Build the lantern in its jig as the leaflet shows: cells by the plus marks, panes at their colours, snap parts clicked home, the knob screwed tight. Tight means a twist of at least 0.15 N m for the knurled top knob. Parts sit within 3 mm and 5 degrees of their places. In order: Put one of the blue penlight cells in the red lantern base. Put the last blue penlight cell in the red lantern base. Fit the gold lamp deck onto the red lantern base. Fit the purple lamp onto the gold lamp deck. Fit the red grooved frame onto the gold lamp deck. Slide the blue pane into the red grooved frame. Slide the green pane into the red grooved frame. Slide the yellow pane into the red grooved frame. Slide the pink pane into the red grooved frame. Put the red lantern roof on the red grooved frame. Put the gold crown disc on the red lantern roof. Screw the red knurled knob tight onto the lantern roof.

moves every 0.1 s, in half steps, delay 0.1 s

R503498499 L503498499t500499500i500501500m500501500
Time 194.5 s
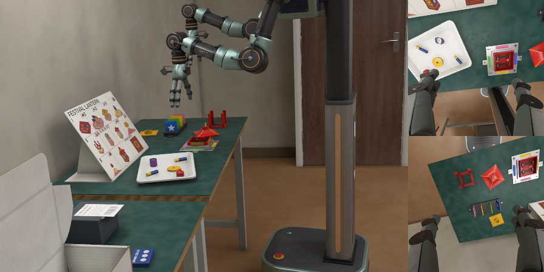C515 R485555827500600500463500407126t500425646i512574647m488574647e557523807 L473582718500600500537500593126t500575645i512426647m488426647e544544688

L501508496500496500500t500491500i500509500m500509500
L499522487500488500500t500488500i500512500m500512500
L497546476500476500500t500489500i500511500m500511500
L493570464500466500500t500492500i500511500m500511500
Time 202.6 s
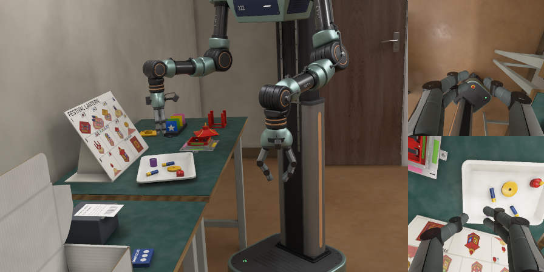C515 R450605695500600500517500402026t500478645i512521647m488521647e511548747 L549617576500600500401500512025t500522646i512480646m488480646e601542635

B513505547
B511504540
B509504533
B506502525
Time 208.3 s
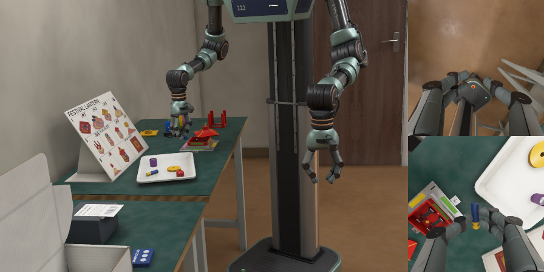C515 R470618721500600500424500435009t500486645i512512647m488512647e511538782 L576617567500600499400500492025t500522646i512480646m488480646e615542634

R542504604500596500500
R539510598500590500500
R531516578500574500500
R523520558500556500500
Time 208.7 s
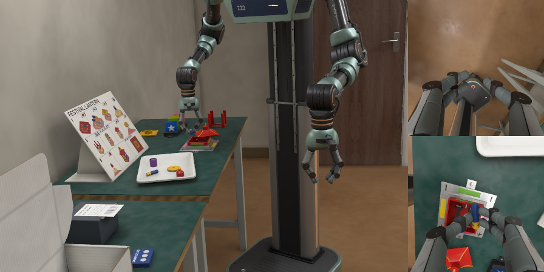C515 R479620742500600500400500496009t500486645i512512647m488512647e509522802 L576617567500600499400500492025t500522646i512480646m488480646e615542634

R513524534500536500500
R507524515500520500500
R503520502
R502514501
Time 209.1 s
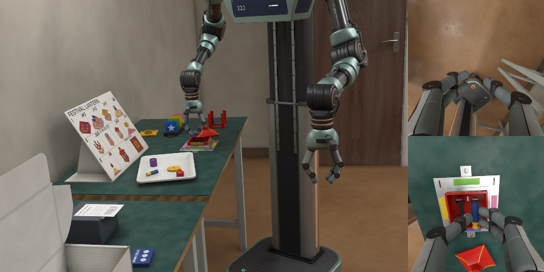C515 R481625748500600500402500520009t500486645i512512647m488512647e511518804 L576617567500600499400500492025t500522646i512480646m488480646e615542634

R500506500500500500500
hold
hold
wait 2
R501508503t500514494i500489496m500489496
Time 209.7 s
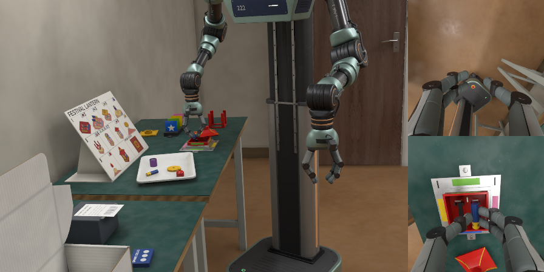C515 R481626748500600500402500520009t500486645i512512647m488512647e512520803 L576617567500600499400500492025t500522646i512480646m488480646e615542634

R499516504503498499500t500515493i500488495m500488495
R499520504
R499518502t500511495i500490496m500491496
R502510501t500503499i500497499m500497499
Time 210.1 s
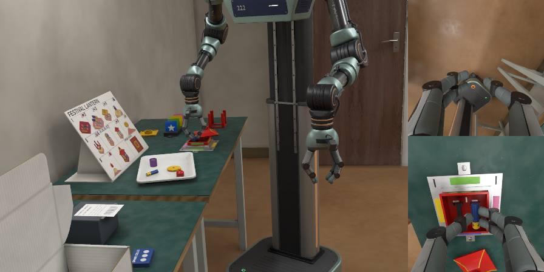C515 R481629749500600501402500519007t500487645i512512647m488512647e513522801 L576617567500600499400500492025t500522646i512480646m488480646e615542634

Rt500499500i500501500m500501500
Rt500498500i500503500m500503500
Rt500498500
R501494503
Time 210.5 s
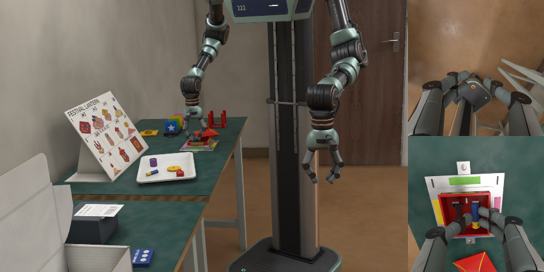C515 R481630748500600501402500519011t500485645i512512646m488512646e514523801 L576617567500600499400500492025t500522646i512480646m488480646e615542634

R499488502t500504500i500497500m500497500
R500486500
R502488501497500501500i500496500m500496500
Rt500504500i500496500m500496500
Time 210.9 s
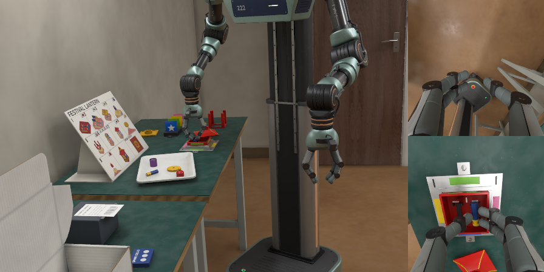C515 R481629749500600501402500519008t500487645i512511646m488511646e513522802 L576617567500600499400500492025t500522646i512480646m488480646e615542634

Rt500504500i500496500m500496500
Rt500504500i500496500m500496500
Rt500504500i500496500m500496500
Rt500501500i500499500m500499500
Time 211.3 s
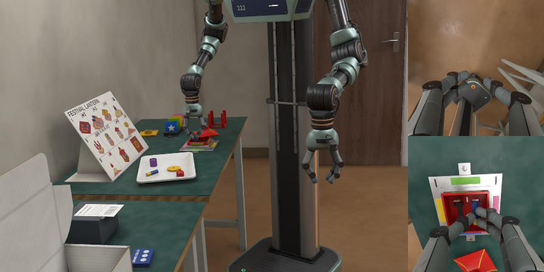C515 R481628749500600500402500519000t500491645i512507646m488507646e513521803 L576617567500600499400500492025t500522646i512480646m488480646e615542634

Rt500506497i500496498m500496498
R500500500t500511495i500491496m500492496
R500504500t500515493i500489495m500489495
R502508501t500510495i500492496m500492496
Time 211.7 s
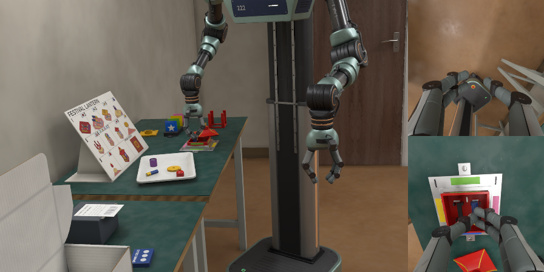C515 R481628748500600500402500519000t500495644i512504645m488504645e513521802 L576617567500600499400500492025t500522646i512480646m488480646e615542634

R502510501t500503499i500497499m500497499
R502512501t500499501i500500501m500500501
R502516501t500499500i500501501m500501501
R503518502
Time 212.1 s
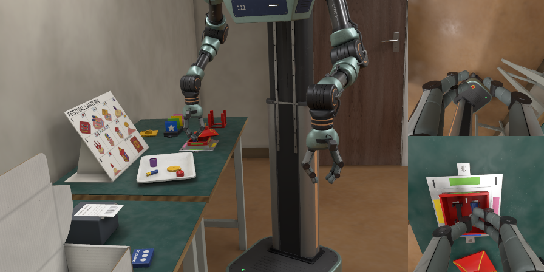C515 R481629748500600500402500519000t500496644i512503645m488503645e513522801 L576617567500600499400500492025t500522646i512480646m488480646e615541634

R503516502t500503499i500497499m500497499
R502498501
hold
hold
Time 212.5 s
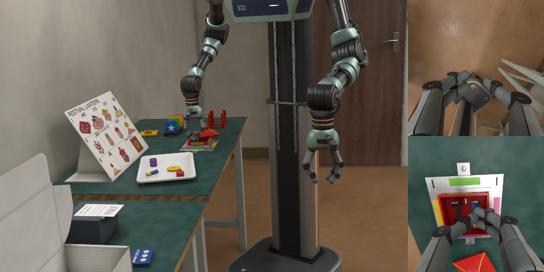C515 R481630748500600500402500519000t500496644i512504646m488504646e514522801 L576617567500600499400500492025t500522646i512480646m488480646e615542634

Ri500497499m500497499
hold
hold
R502486501500498500500
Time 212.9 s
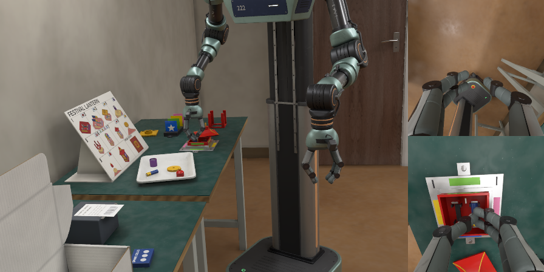C515 R481630748500600500402500520000t500495644i512504646m488504646e514522801 L576617567500600499400500492025t500522646i512480646m488480646e615542634

R499472497500492500500
R492466477500476500500t500498500i500502500m500502500
R480468452500458500500t500489501i500511501m500511501
R466472423500436500500t500484501i500517501m500517501
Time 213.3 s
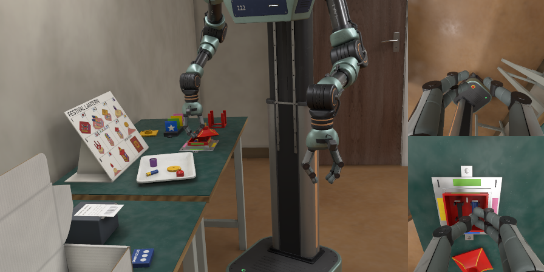C515 R480625746500600500401500512000t500495645i512504646m488504646e512521802 L576617567500600499400500492025t500522646i512480646m488480646e615542634

R458476403500420500500t500485501
R453480389500410500500
R453486389500410500500
R450492385500408500500
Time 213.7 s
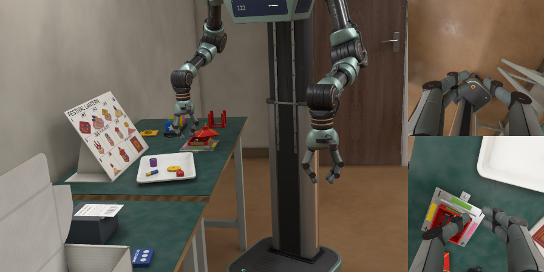C515 R472620727500600500409500458023t500479646i512519647m488519647e510533790 L576617567500600499400500492025t500522646i512480646m488480646e615542634

R450494385500406500500
R451498388500406500500
R451502388500408500500
R452506387499408502500
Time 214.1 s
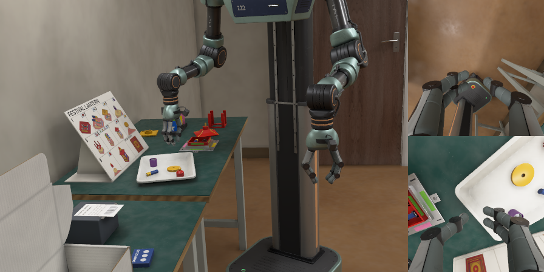C515 R460619702500600500456500410026t500478646i512521647m488521647e507545765 L576617567500600499400500492025t500522646i512480646m488480646e615542634

R452508387499406502500
R454512395500410500500
R455514400500416500500
R465516417499430502500
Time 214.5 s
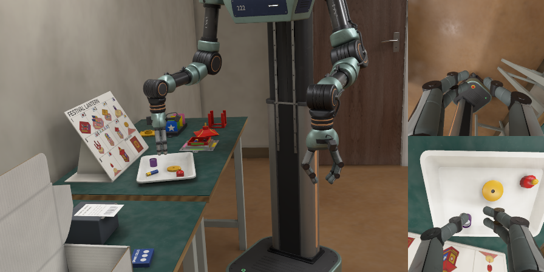C515 R450622678500600500521500402026t500478646i512521647m488521647e499548739 L576617567500600499400500492025t500522646i512480646m488480646e615542635

R475516441499448502500
R482516463499464502500
R490512476498474499500
R495512487498482499500
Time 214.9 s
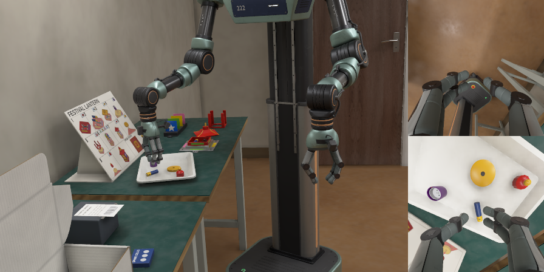C515 R443626664500600501559500419026t500478646i512521647m488521647e492545723 L576617566500600499400500492025t500522646i512480646m488480646e615542635

R496510495500488500500
hold
hold
hold
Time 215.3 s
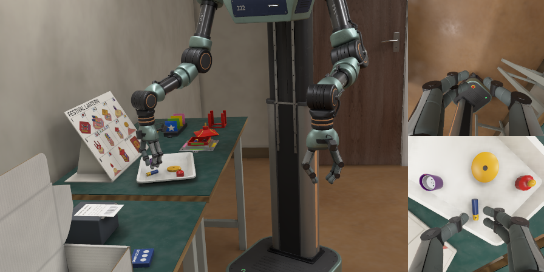C515 R442628662501600500567500426026t500478646i512521647m488521647e490543720 L576617567500600499400500492025t500522646i512480646m488480646e615542635

hold
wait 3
R501500503
hold
hold
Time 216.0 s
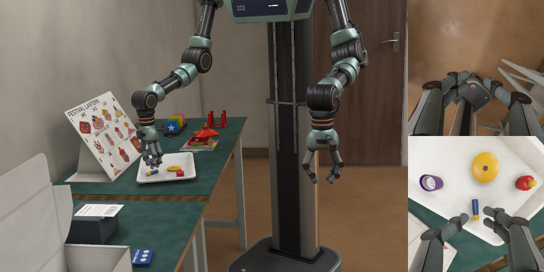C515 R442628662500600500567500426026t500478646i512521647m488521647e490544720 L576617567500600499400500492025t500522646i512480646m488480646e615542635

hold
R501514503499500502500
R499528504t500505500i500495500m500495500
R499532502i500494500
R499528502t500505500i500494500m500494500
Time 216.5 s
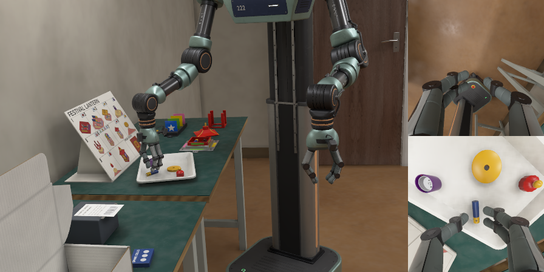C515 R442631662500600500567500425024t500479646i512520647m488520647e490543719 L576617567500600499400500492025t500522646i512480646m488480646e615542635

R502516501t500505500i500494500m500494500
Rt500505500i500494500m500494500
Rt500505500i500494500m500494500
Rt500501499i500498499m500499499
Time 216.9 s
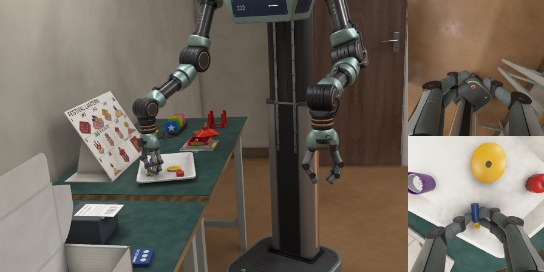C515 R442635662500600500567500426011t500485646i512513647m488513647e489542717 L576617567500600499400500492025t500522646i512480646m488480646e615542635

Rt500505498i500496498m500496498
Rt500510496i500493497m500494497
Rt500512495i500492497m500492497
Rm500492497
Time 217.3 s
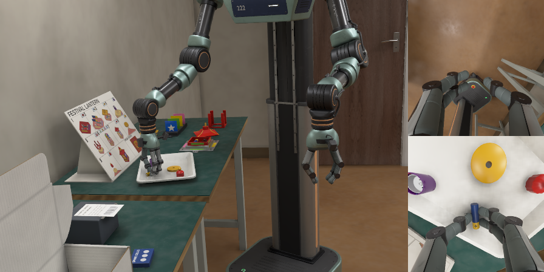C515 R442635662500600500567500426010t500485646i512512647m488512647e489542717 L576617567500600499400500492025t500522646i512480646m488480646e615542635

R499496502i500491497m500491497
R499480502
R502464504497502501500
R511458515497518501500
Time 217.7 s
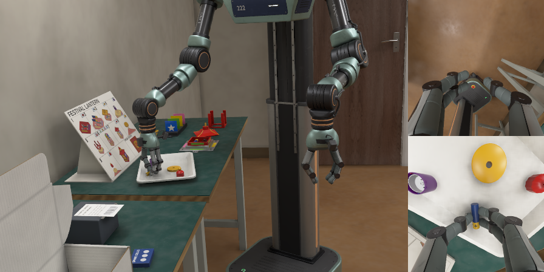C515 R442634662500600500567500426008t500486645i512511647m488511647e489543718 L576617567500600499400500492025t500522646i512480646m488480646e615542635

R521456529500540500500
R535456551500564500500
R549460570500580500500
R558464584500592500500
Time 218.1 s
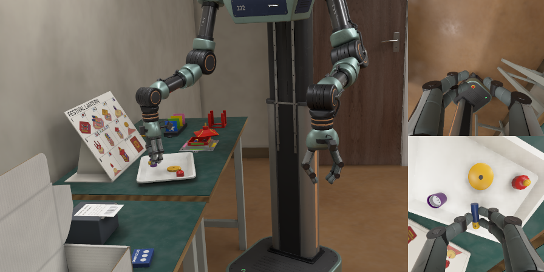C515 R446625668499600499544500410008t500486645i512511647m488511647e496547728 L576617567500600500400500492025t500522646i512480646m488480646e615542635

R561468588500596500500
R562474589499596497500
R563478592499596497500
R563482592500596500500
